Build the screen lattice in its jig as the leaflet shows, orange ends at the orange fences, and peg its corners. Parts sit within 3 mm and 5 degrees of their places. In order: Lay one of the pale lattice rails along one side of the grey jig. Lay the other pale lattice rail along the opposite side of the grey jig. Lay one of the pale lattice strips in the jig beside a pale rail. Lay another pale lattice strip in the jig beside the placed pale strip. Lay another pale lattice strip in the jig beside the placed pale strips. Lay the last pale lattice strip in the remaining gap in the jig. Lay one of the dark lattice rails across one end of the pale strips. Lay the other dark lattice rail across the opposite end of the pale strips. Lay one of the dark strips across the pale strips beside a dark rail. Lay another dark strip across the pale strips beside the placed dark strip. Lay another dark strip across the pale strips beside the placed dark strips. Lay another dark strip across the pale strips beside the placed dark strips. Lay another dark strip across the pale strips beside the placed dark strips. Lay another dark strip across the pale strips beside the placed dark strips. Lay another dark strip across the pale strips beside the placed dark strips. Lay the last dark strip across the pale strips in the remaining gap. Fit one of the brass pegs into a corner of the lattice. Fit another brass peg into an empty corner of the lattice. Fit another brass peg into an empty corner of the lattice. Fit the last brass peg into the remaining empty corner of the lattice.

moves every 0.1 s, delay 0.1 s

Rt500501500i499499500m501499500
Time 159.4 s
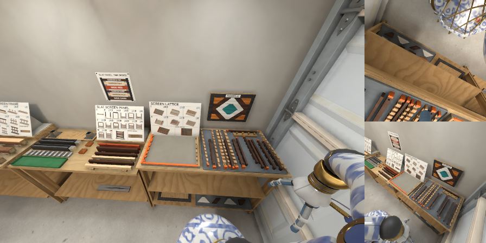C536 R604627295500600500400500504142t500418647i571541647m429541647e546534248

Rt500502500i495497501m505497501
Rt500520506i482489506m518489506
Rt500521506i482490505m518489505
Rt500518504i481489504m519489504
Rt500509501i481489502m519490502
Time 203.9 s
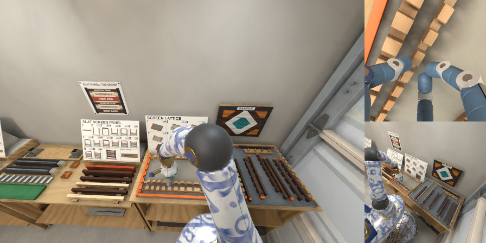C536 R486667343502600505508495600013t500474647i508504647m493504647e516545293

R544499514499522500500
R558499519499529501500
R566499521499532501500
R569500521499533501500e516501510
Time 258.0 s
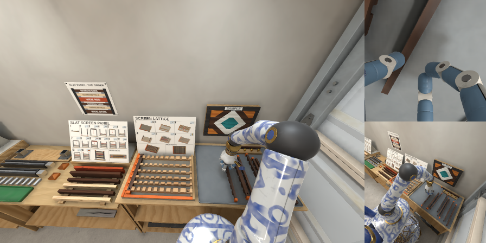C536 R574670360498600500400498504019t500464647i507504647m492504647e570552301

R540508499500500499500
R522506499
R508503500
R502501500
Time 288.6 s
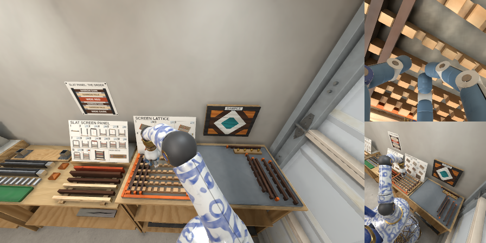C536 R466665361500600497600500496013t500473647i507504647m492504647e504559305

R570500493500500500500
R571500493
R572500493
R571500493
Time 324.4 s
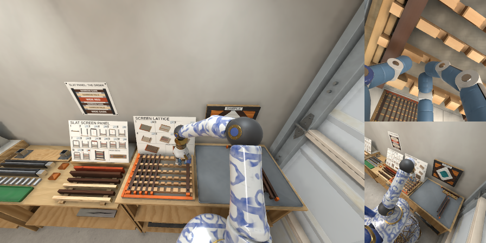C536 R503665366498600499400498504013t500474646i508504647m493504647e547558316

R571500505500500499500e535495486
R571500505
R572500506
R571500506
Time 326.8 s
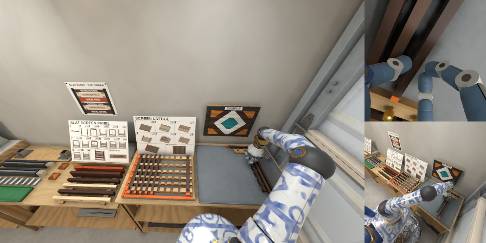C536 R616675376499600500400499503013t500474646i508504647m493504647e598578305

R500507499
hold
hold
R500500500
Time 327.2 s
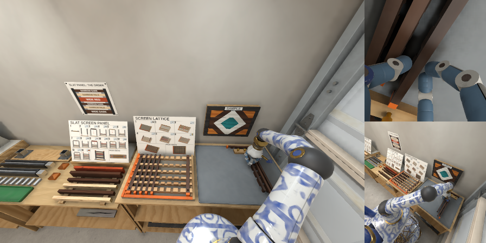C536 R616677376499600500400499503013t500474646i508504647m493504647e598579305

hold
Rt500503500i496499499m503498499
Rt500505500i496498499m504498499
Rt500505500
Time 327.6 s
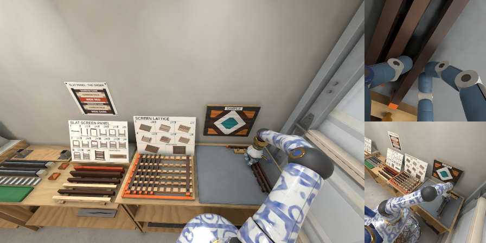C536 R616677376499600500400499503010t500476647i507503647m493503647e598579305

Rt500502500
Rt500509497i487493492m513493492
Rt500518491i476487481m524487481
R500499500t500525486i469483472m531483472
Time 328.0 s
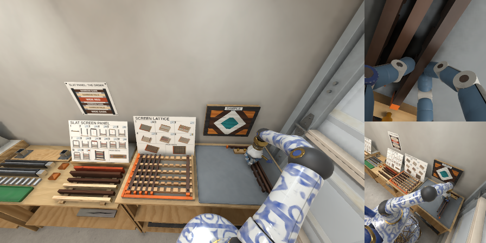C536 R616677376499600500400499503007t500478647i506502647m495502647e598579305

R500495500
R500489500i469484473
R500475500
R499462500m530483473
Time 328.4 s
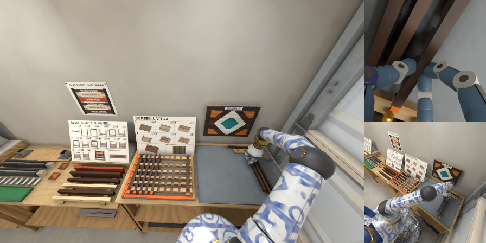C536 R616674376499600500400499503004t500480645i505502646m495502646e598577305

R495458499500503500500
R488463498500507500500
R472477494500517500500e486477491
R456490490499527501500
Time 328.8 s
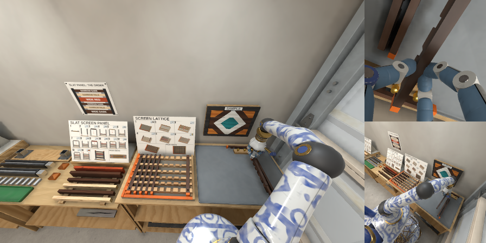C536 R612658375500600501401500511004t500480645i505502646m495502646e594569301

R443497487499535501500
R435499486499540501500
R433499485499542501500
R432500484499543502500
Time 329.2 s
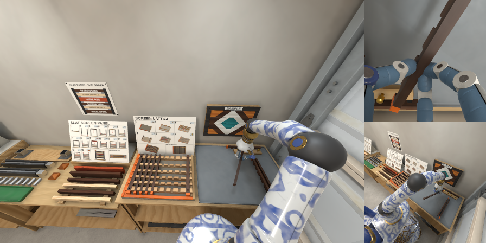C536 R588657370499600500419499559004t500480645i505502646m495502646e582557299

R432500484500543502500
R433500485500542502500
R432500485500542502500
R432500485500542502500
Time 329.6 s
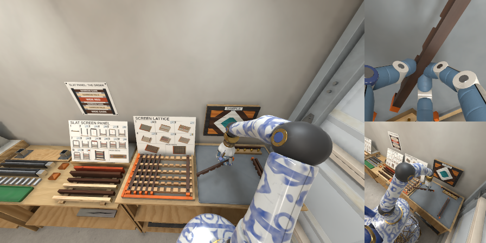C536 R559657363498600501468499595004t500480645i505502646m495502646e566547297

R431499484500543502500
R431499484500543502500
R431499485501543502500
R433500485501542502500
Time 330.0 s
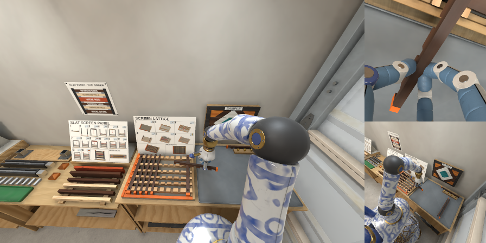C536 R527657355498600503537498593004t500480645i505502646m495502646e546542293

R433500485501542502500
R433500484501542502500
R433499485501542502500
R433500485501542501500e469505502
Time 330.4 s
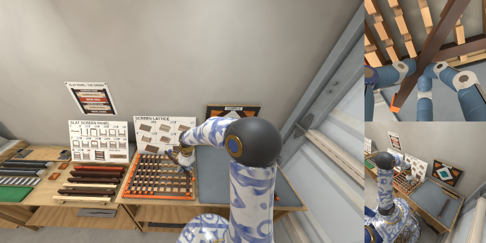C536 R502657349498600505580498560004t500480645i505502646m495502646e536541292

R435503485501541501500
R440508486501538501500
R455515490501529501500
R472521494501518500500
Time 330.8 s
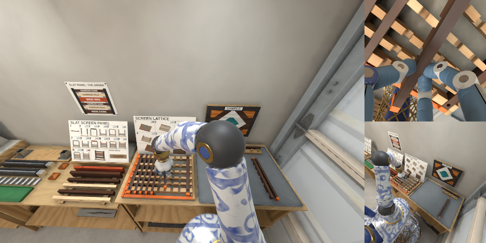C536 R477659343502600506600498509004t500480645i505502646m495502646e521544294

R487518497500509501500
R495511499500503501500
R500505500
R501502500
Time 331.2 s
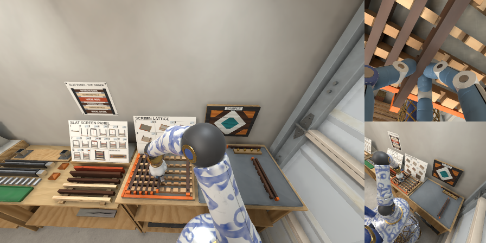C536 R471666342502600506600498496004t500480645i505502646m495502646e514548297

R501500500
hold
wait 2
R500500500500501499500
R501501501498501497500
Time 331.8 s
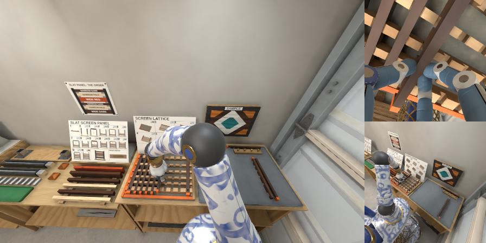C536 R471666342502600506600498496004t500480645i505502646m495502646e513549297

R501503501497501497500
R500504501498501498500
R500504500
R500504500499500500500
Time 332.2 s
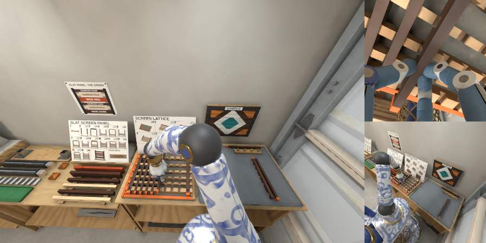C536 R472668342506600503600495495004t500480645i505502646m495502646e512550299

R500505500499500500500
R500505500499500500500
R500504500
R500504500499500500500
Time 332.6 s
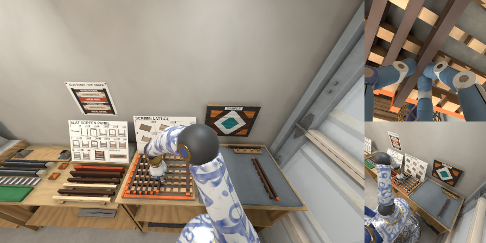C536 R471670342506600502600494495004t500480645i505502646m495502646e511551300

R500504500
R500504500499500500500
R501503500
hold
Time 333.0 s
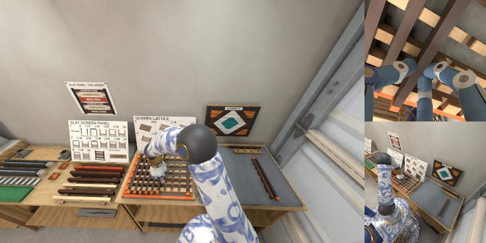C536 R471672342506600500600494495004t500480645i505502646m495502646e511553302

hold
R500500500
hold
Rt500490500i502502500m498502500
Rt500487499
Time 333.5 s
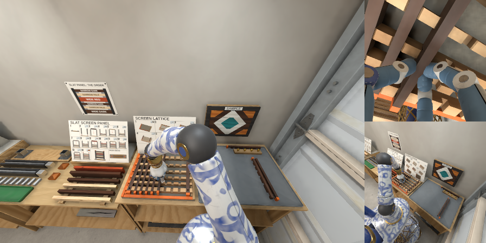C536 R472672342506600500600494495006t500478645i505502646m495502646e511553302

Rt500488499m498502500
Rt500494500
Rt500502501i500502501
Rt500505501
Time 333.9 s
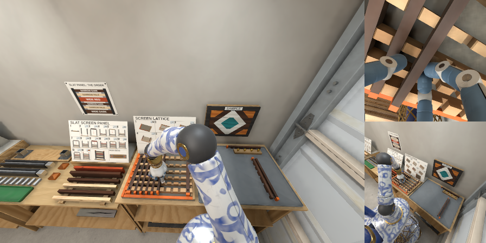C536 R472672342506600500600494495016t500467645i507503646m493503646e511553302

Rt500505501i501503502
hold
Ri502503502
Rt500501500m501500500
Ri503503502
Ri504503501
hold
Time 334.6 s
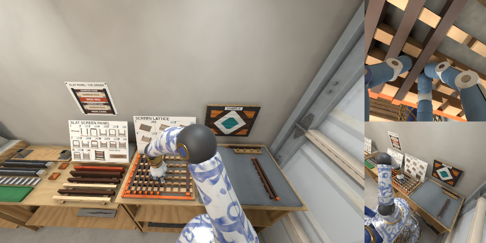C536 R471672342506600500600494495013t500473646i507505647m492504647e511553302

R501498500i505502501
R501494500
R501488500i503500501
R501481500t500499500i499499500
R506482499t500499501i497498499
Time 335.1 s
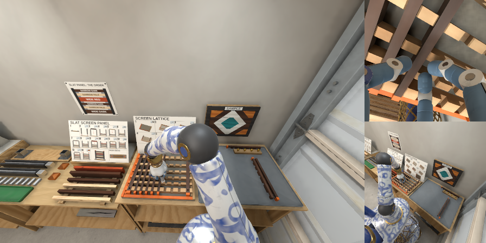C536 R472669342506600500600494495015t500473646i511506648m493504647e512552300

R516490497
R531496495i497499499
R548499492499500501500t500499500
R560500490
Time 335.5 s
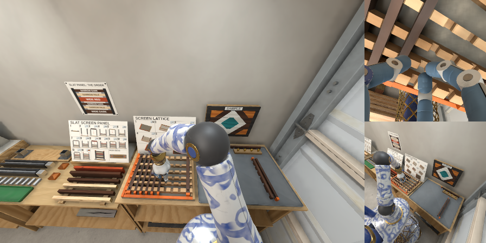C536 R479664341506600500600494495014t500472647i508504647m493504647e517547296

R566500489i499500500
R567500489500500500500
R568500489
R569499489500500500500
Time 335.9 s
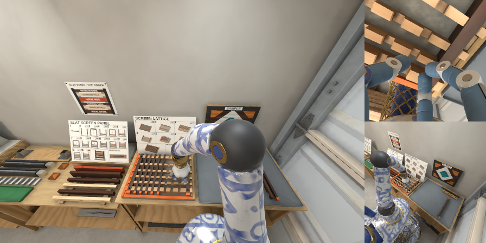C536 R509664336504600500600496495014t500471647i508504647m493504647e532540287

R568499489
R569500489499500500500
R569500490
R569500490499500500500
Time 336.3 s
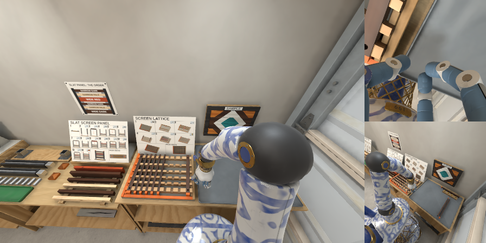C536 R537664332502600500600498495014t500471647i508504647m493504647e541537282

R569499489
R568500490e522500498
R569500490500499500500
R569500490
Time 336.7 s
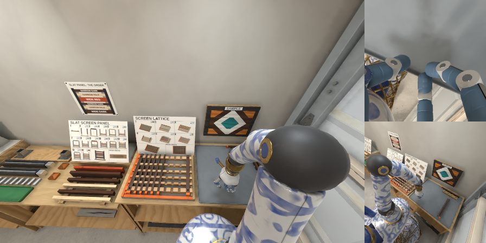C536 R562664328502600500600498495014t500471647i508504647m493504647e548537280

R569499489
R569499489
R569500490
R569501490499500500500
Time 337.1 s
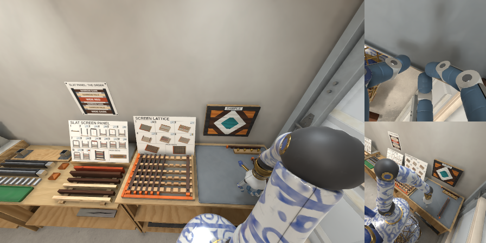C536 R591664324500600500600500496014t500471647i508504647m493504647e558539282

R569504490
R565510490
R559517491
R545519494
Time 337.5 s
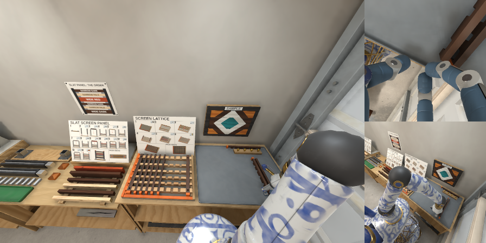C536 R619666319499600500600501496014t500471647i508504647m493504647e573545286

R527515496
R513509498
hold
hold
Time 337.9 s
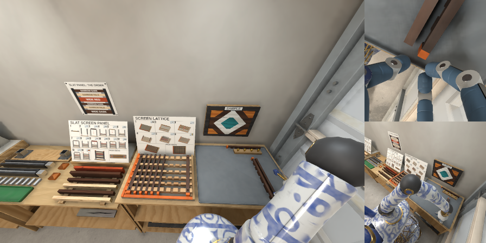C536 R632673317499600500600501496014t500471647i508504647m493504647e583552289

R500499501500500500500
hold
hold
R500503501
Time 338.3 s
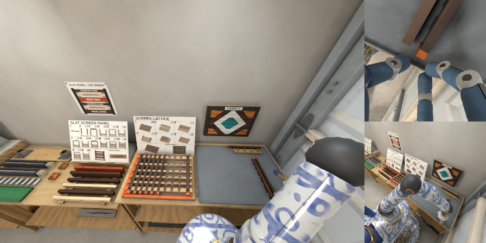C536 R632673317499600500600501496014t500471647i508504647m493504647e583552289

R500506502
R500508502
R499510500
R499510499
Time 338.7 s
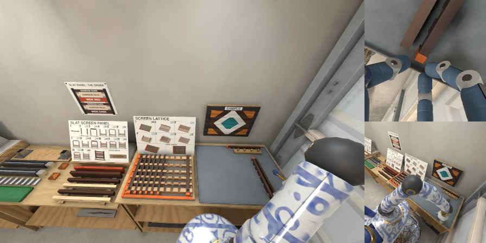C536 R632675318500600500600500496014t500471647i508504647m493504647e584553290

R500507500
R500503502
R500501505
R500500509
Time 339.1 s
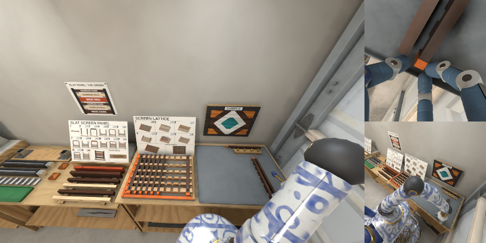C536 R632678318499600500600501496014t500471647i508504647m493504647e585554291

R501500512
R500500511
R500500507
hold
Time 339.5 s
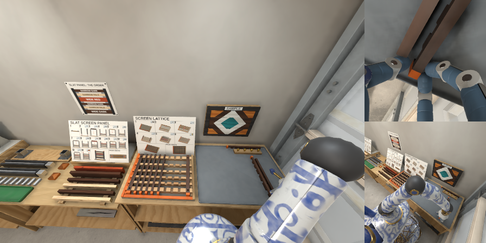C536 R632678323499600500600501496014t500471647i508504647m493504647e585556293

hold
hold
R500499499t500505500i496498500m504498500
R500499498
Rt500505500
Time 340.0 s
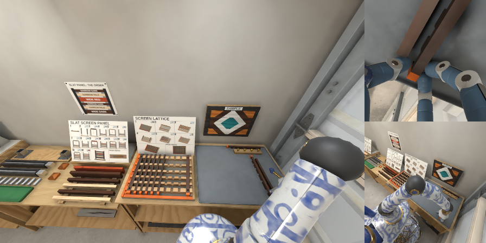C536 R632678323500600500600500496012t500474647i507504648m493503647e585556293

Rt500505500
Rt500501500
Rt500504498i491495495m508496495
Rt500508496i486492491m513493491
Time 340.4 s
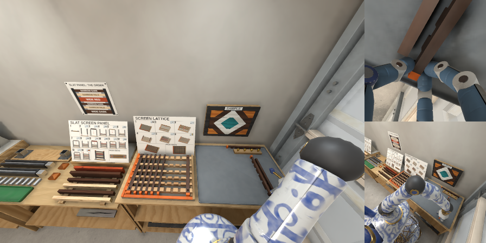C536 R632678322499600500600501496009t500477647i506503648m494503648e585555293

Rt500511495i483491488m517491489
R502499500500499500500
R504498500500498500500
R508499500500496500500i484492490
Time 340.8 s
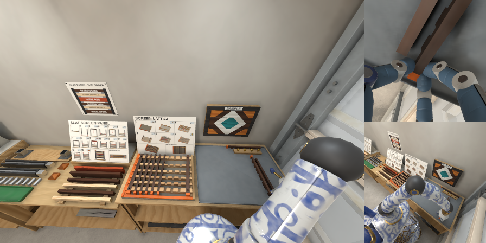C536 R633677323500600500600500497006t500478646i506502647m495501647e585556293

R512500500500494500500
R514500501500494500500e510505496
R513500501500494500500
R509500501500495500500
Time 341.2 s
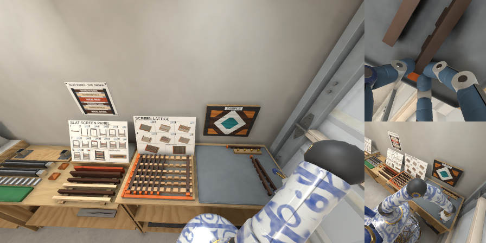C536 R637677323499600500600501505006t500478646i506502647m495501647e588557292

R506500501
R503501500
R501501500
hold
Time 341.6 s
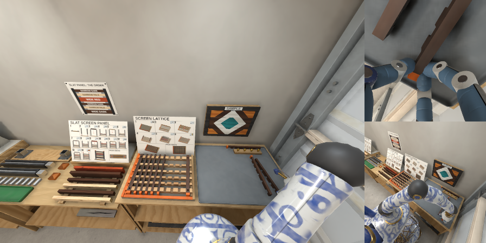C536 R640678323499600500600501508006t500478646i506502647m495501647e590559292

hold
hold
Rt500495499i502503500m498503500
Rt500496498
Rt500496499
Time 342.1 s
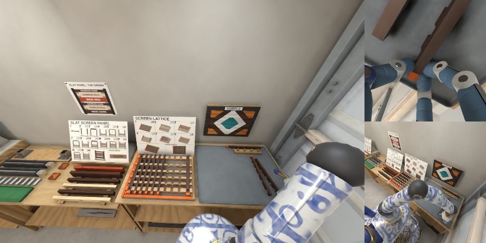C536 R640678323499600500600501508009t500476645i507503647m494502647e590559292

R500500500500499500500t500495500i500501499
Rt500497501i499500499
Rt500499502
hold
hold
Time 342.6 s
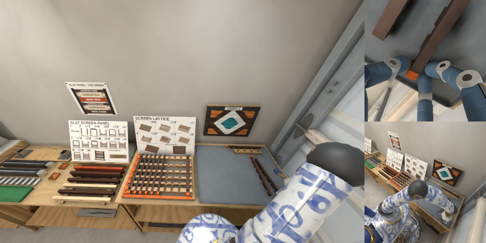C536 R640678323499600500600501509014t500472646i508504647m492504647e590559292

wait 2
R500495500
R500489500
R500482501
R499479504
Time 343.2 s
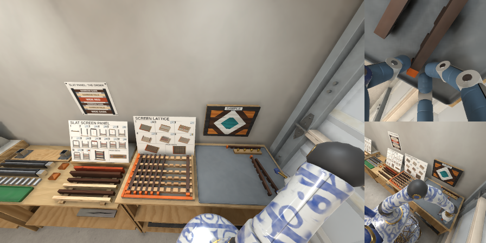C536 R640675323499600500600501509014t500472646i508504647m492504647e589557291

R498484517
R497492531
R496498548
R494500559
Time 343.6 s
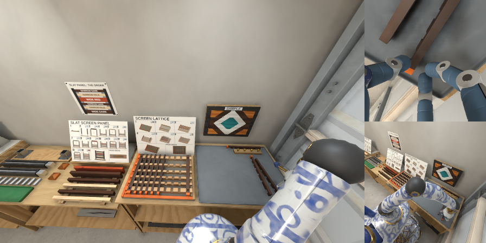C536 R639669330499600500600501509014t500472646i507504647m492504647e587557293

R493504559
R494507552
R497508535
R498506518
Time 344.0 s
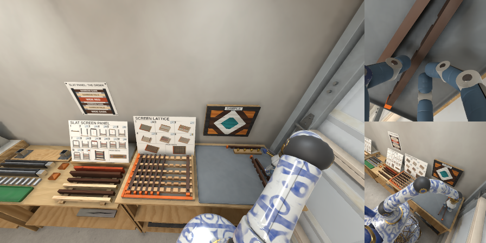C536 R637671353499600499600501509014t500472646i507504647m492504647e587566306

R499503507502501499500
hold
hold
hold
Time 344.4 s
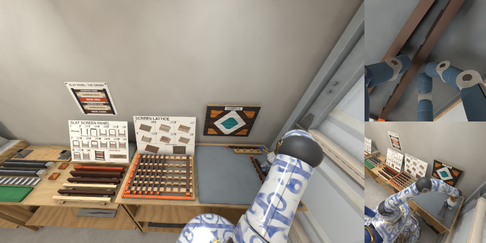C536 R636673358500600500600500508014t500472646i507504647m492504647e587569308

hold
hold
R501502500
R501506500
R500509500
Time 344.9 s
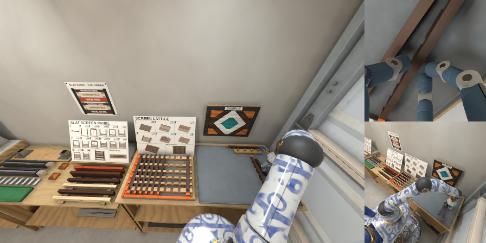C536 R636673358500600501600500508014t500472646i507504647m492504647e587569308

R500511500
R500510500
R500508500
hold
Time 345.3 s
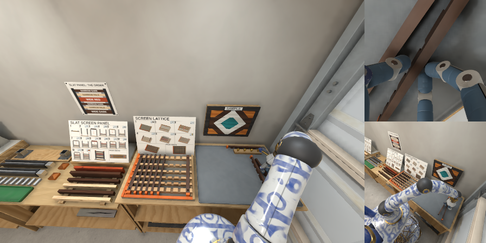C536 R636677358500600501600500508014t500472646i507504647m492504647e588571309

R500501500
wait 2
Rt500505500i496498500m504498500
hold
Rt500505500m504498499
